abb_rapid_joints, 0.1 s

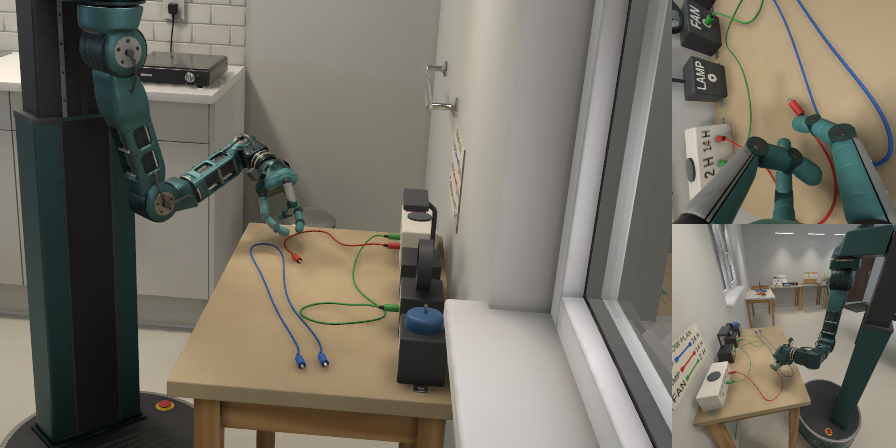R joints -94 9 105 -85 -99 -112, 266 329 831, 67 -3 -74, -74 5 -67, 30, tips 0 29 107, 18 10 152, -17 10 153. Torso joints 581. Base. Camera 1716 -824 1487, -71 62 -33, 65 76 5
MoveAbsJ [-93.5,8.6,104.7,-85.4,-99.2,-111.9], vmax, fine, tool0;
g_MoveTo 29.6;
Set_thumb [0.0,29.2,106.5];
Set_index [17.6,10.2,152.5];
Set_middle [-17.0,9.8,152.6];
Set_torso [581.0];
Set_base [0.0,0.0,0.0];

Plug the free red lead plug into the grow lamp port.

MoveAbsJ [-94.3,9.7,100.2,-86.5,-103.9,-108.5], vmax, fine, tool0;
g_MoveTo 29.4;
Set_thumb [0.0,29.3,106.5];
Set_index [17.7,9.9,152.5];
Set_middle [-16.8,10.0,152.6];
Set_base [-0.1,0.0,0.0];
